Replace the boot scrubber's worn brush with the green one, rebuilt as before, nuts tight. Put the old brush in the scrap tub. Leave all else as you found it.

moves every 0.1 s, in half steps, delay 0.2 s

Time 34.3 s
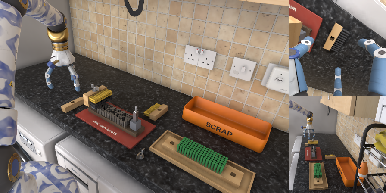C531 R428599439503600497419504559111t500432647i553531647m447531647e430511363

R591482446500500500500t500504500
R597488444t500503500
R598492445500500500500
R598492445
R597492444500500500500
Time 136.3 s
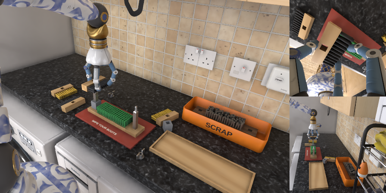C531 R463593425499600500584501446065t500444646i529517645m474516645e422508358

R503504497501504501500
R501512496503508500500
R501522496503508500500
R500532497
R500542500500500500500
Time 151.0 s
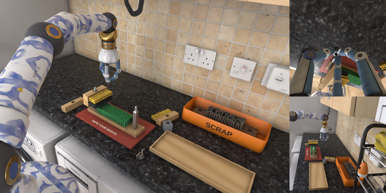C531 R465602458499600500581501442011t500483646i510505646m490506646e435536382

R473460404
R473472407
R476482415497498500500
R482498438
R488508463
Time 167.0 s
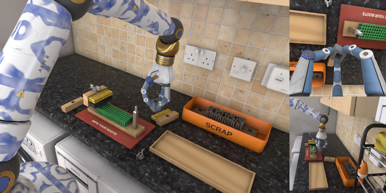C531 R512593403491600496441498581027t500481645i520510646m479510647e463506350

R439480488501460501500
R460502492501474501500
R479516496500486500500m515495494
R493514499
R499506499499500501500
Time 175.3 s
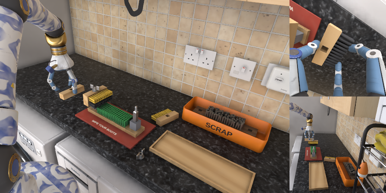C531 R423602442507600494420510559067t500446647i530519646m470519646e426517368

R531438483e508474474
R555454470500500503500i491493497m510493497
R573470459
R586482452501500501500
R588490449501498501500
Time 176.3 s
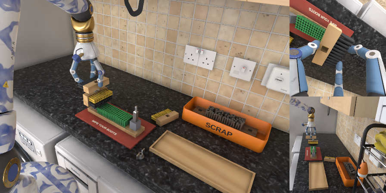C531 R459589423504600497419505558063t500447647i526520645m474520645e440500348

R591500449
R591500449501500501500i494492497m506492497
R587504451
R577510455501500501500
R556518468
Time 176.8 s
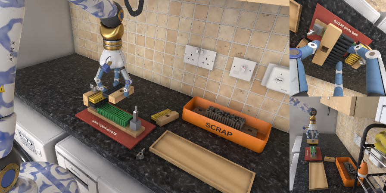C531 R483589409502600499418502558062t500447647i526520645m474520645e448497341

R534520483e506502506
R515514493
hold
hold
hold
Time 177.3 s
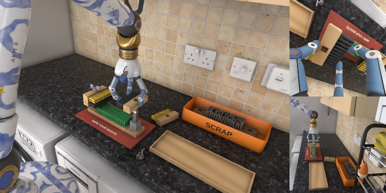C531 R492593404501600499418501558062t500447647i525520645m475520645e451498341

R499504501500500497500
R497512503
R497522503499502499500
R499532501
R500542500
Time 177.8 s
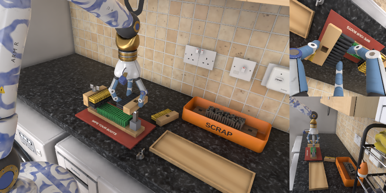C531 R492597405503600499419503558062t500447647i525520645m475520645e451498343

R501548499
R500544497i496492498m504491498
R499538499
R499530499
R499522499
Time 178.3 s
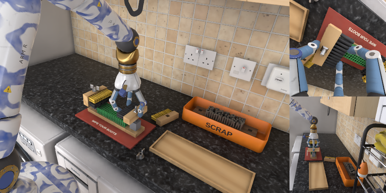C531 R492607405503600499419503558062t500447647i525520644m475520645e452501347

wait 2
R499500499i497491498m503491498
hold
Rt500511499i497495499m503494499
R500502497t500504500i499498500m501498500
Rt500499500i501500500m499500500
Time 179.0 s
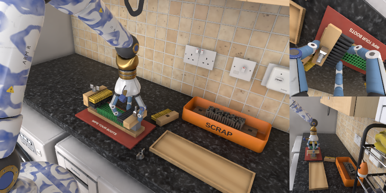C531 R492610405503600499419503558062t500447647i525520644m475519645e453502349

R499502499t500499500i502500500m499500500
R500498500t500498500i503500500m498500500
R506484503t500498500i503501500m498501500
R516468510500504500500t500495500i508503501m492503500
R536464524499508499500t500490500i522508502m479508501
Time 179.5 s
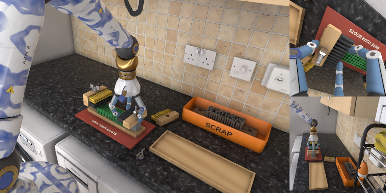C531 R492610405502600499419503558066t500444647i527521645m473521645e453502348

R556468537497512497500t500485500i526510501m474510501
R570478549497516497500t500483500i523510501m476510501
R577488553496518496500i516508500m483508500
R581496554496518496500t500493500
R583506555496518496500t500499500e543576562
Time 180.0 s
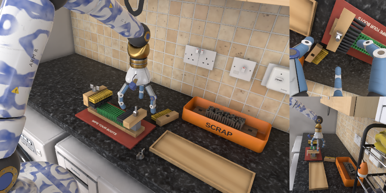C531 R505602414504600496426505567119t500425647i555533647m445532647e459509357

R576520551497516497500t500502500
R563532544499514496500t500505500
R541548529500510497500t500505500
R523558514t500505500
R509554506
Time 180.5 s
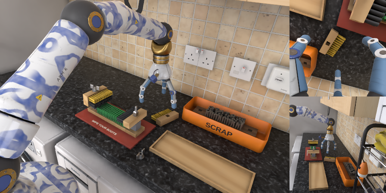C531 R524607427505599491436510577128t500425647i561536647m439536647e471530370

R501540501501500499500
R500522500
hold
hold
hold
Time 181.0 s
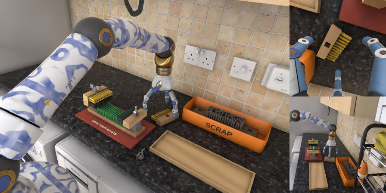C531 R526618428506599491437510577125t500429647i561536647m439536647e473534372

R501516499501502499500t500504500i496497500m504497500
R504530499t500510500i491494500m509494500
R504532499t500510500i490494500m510494500
R501524499t500508500i490494500m510494500
R500514500t500505500i490494500m510494500
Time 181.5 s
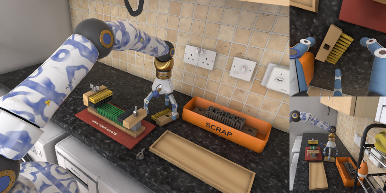C531 R526623428506599492438510578108t500438647i553531647m446531647e473536373

R500506500t500505500i490494500m510494500
R500502500t500506500i490494500m510494500
Rt500508500i490494500m510494500
R500500500t500508500i490494500m510494500
Rt500496500i490494500m500500499
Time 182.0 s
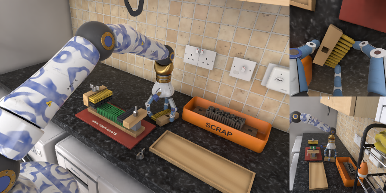C531 R526625428506599492438510578078t500447647i537522647m462522647e473536373

Ri489493500m498501500
Rt500503499i499498499m503497499
Rt500512499i499497498m510494498
Rt500516499i496496497m514491497
Rt500516499i492493497m512490497
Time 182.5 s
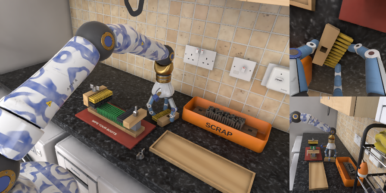C531 R526625428506599492438510578071t500446647i530519646m465522646e473536373

Rm507489498
R500496500t500512499i494491498m504489498
R500480500i496490498m503489498
R499460499
R497440497
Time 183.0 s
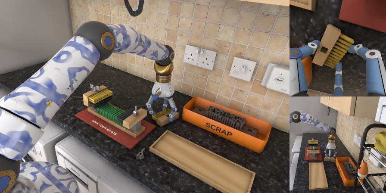C531 R526623428506599492438510578066t500446647i527519645m470520646e473536373

R494428494501500501500i498490498m503489498
R481424488501498501500
R466426475501494501500
R447432465500490503500t500514499i499490498m502489498
R437438458501488504500e449426455
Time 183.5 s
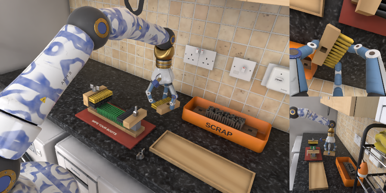C531 R521604424506600494436508576066t500445646i528518645m470519646e469524367

R430444454501486504500e446426447
R424448451503486503500
R422454449503486503500i500490499m501490499
R424464449501486504500
R434484456500486503500
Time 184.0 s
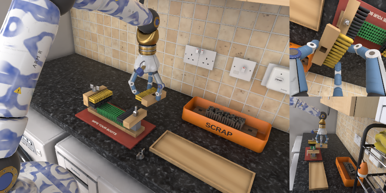C531 R504591413504600497427505569066t500445646i528517645m470518646e455504351

R446504464500488503500
R467520479
R486526492
R494520497
hold
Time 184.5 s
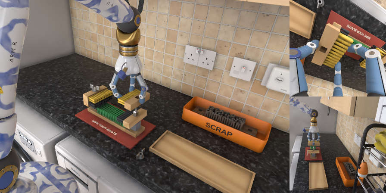C531 R492593405503600498422503563066t500445646i528517646m470518646e450498342

hold
hold
R497500503501496499500
R494502503501492499500
R496506501501494499500
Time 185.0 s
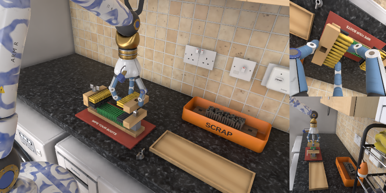C531 R492593405503600499421503561066t500445646i528517646m470518646e450498342

R500512500
R500522500
R500530500
R500534500
R501534499
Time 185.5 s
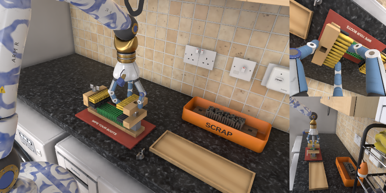C531 R491599405504600499420503560066t500445646i528517646m470518646e450499343

R501528499
R500520500
R499510499
hold
hold
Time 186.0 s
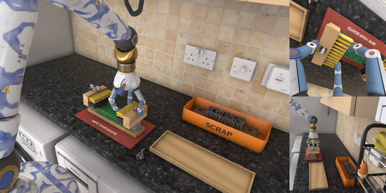C531 R491604405504600499420503560066t500445646i528517646m470518646e451500346

R500502500t500511500i498495499m501493499
R500504500t500504500i500498500m500497500
Rt500499500i501500500m499500500
R501500499t500499500i502500500m499501500
R500482497t500498500i503500500m498501500
R501464493t500498500i503501500m497501500
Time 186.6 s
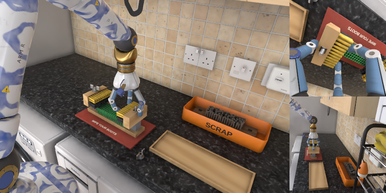C531 R491605405504600499420504560069t500443646i528518646m469519646e451500346

R510454476t500495500i507503500m493503500
R519454457501498501500t500491500i517509500m483508500
R526464436500498503500t500488500i522512501m480510500
R531478419500498503500t500493500m485508500
R536492412499498504500t500499500
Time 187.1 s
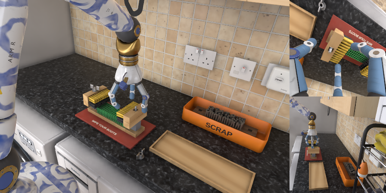C531 R495594396503600500419502559098t500433647i544526647m454527647e450495336

R534504410499498504500t500503500
R531520416t500504500
R529534427499498501500t500504500
R519552452t500504500
R510566476t500504500
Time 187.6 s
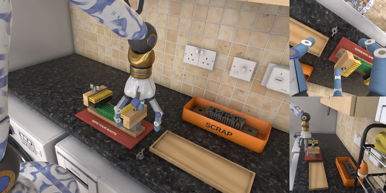C531 R504597374500600500418500558110t500434647i553531647m447531646e452493326

R504574490
R501574499e522520544
R500560500e517518539
R500540500
R499522499
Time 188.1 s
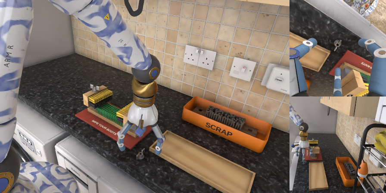C531 R505616371500600500418500557107t500438646i553531647m447531646e458497335

hold
R500500500
hold
Rt500502500i498499500m503499500
R501500499t500508500i493496500m508496500
R501502496t500511500i490494500m511494500
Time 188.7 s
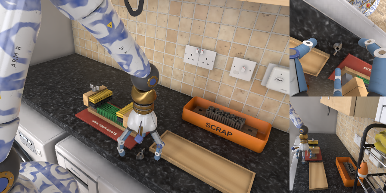C531 R505619371500600500418500557107t500439646i553531647m447531646e459498337

Rt500509500i490494500m511494500
R500502500t500506500i490494500m510494500
R500504500t500504500i490494500m510494500
R500504500t500505500i490494500m510494500
R500504500t500509500i490494500m510494500
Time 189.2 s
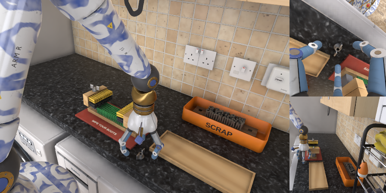C531 R505620370500600500418500557073t500452647i537522647m464521647e459498337

R500504500t500512500i489494500m510494500
R500512500t500512500i489493500m510494500
R500520500t500512500i489493500m510494500
R500520500t500512500i489493500m510494500
R501518499t500512500i489493500m511494500
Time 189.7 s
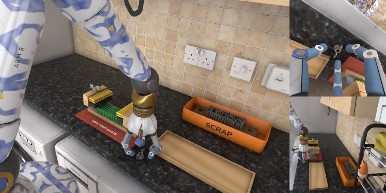C531 R505622370500600500418500557041t500467647i523513647m477513647e460499339

R500512497t500512500i490494499m510494500
R500506500t500512500i494497499m505497500
Rt500504500m502498499
R500502500t500503498i493496497m506496497
Rt500505496i490493494m511493494
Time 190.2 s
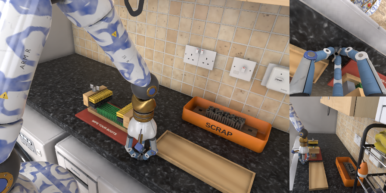C531 R505625370500600500418500557014t500483647i511507647m488507647e462500340

Rt500507496i489493494m512493493
hold
Rm509494495
hold
hold
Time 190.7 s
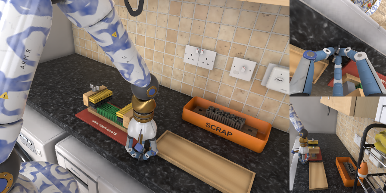C531 R505626370500600500418500557010t500482646i509505646m491506646e462500340

R500482500
R499460501
R499442504
R499430510
R495426526
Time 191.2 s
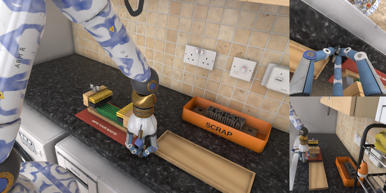C531 R505618371500600500418500557010t500482646i509505646m490506646e459497336

R491428541499500501500m508493495
R487434557497500503500
R485438569
R483442578499500504500
R483450581
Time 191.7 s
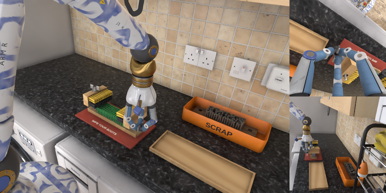C531 R502599383499600499418500557010t500482646i509505646m490506646e453495333

R485466572499500501500
R487484560499500501500
R489504540
R496516521
R499514507
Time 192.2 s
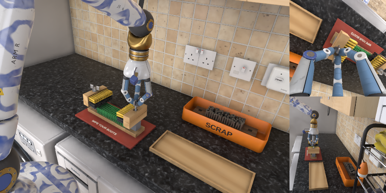C531 R498593400497600497418500558010t500482646i509505646m490506646e454498341

hold
hold
Rt500508496i491495495m508492495
hold
R500504500504500499500
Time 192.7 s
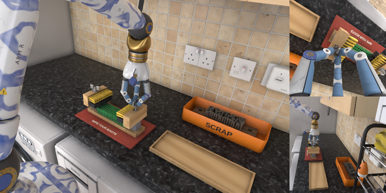C531 R498594401497600497418499558010t500482646i509505646m490506646e454499342

R500510497507500496500
R500512497506500497500
R500514500
R500516500
R500512500
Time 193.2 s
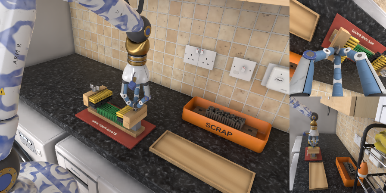C531 R498597401499600501418499557010t500482646i509505646m489505646e454498341

R500506500501500499500
hold
hold
Rt500506498i494496497m506494496
R501500499t500502499i498498499m502498499
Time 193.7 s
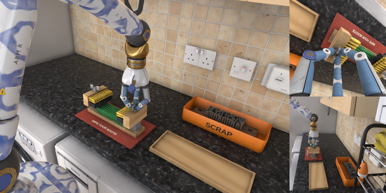C531 R498598401500600502418499557011t500482646i510505646m489506646e454498341

Rt500499500i501500500m499500500
R500498500t500499500i501501500m499500500
R494498503t500498500i501501500m498500500
R487500504497500500500t500498500i502501500m498501500
R485500504t500494500i506504500m494504500
R485500504t500488499i513508500m488508500e487500504
R482500499t500483499i517510500m484509500
R479500496t500483499i515509500m486508500
